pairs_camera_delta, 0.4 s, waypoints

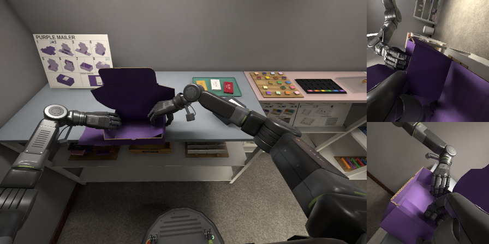R -106 8 640, -25 60 76, -97 -10 -24, 42, tips 16 20 124, 21 76 126, 4 77 126, -13 72 123, -27 70 110. L -330 18 681, 27 9 96, -96 -7 27, 0, tips 18 -44 123, 22 -56 126, 4 -54 125, -12 -53 121, -28 -53 110. Base. Head -5 47. Camera 1340, 1 -63 -77

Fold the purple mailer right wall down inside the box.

R: position x=+8 y=+2 z=+4 rotation rx=-0.6 ry=-0.9 rz=+1.8 grip=-16 thumb thumb_x=+0 thumb_y=+1 thumb_z=+0 index index_x=-1 index_y=-6 index_z=-1 middle middle_x=+0 middle_y=-7 middle_z=-1 ring ring_x=+1 ring_y=-3 ring_z=-1 little little_x=+0 little_y=+0 little_z=+0 | L: position x=-1 y=+9 z=+8 rotation rx=-0.5 ry=-0.3 rz=+0.3 thumb thumb_x=+1 thumb_y=-24 thumb_z=-12 index index_x=-3 index_y=+19 index_z=-8 middle middle_x=+0 middle_y=+7 middle_z=-3 ring ring_x=+1 ring_y=+2 ring_z=-1 little little_x=+1 little_y=+2 little_z=-1 | base forward=+0 left=+0 turn_left=+0.0
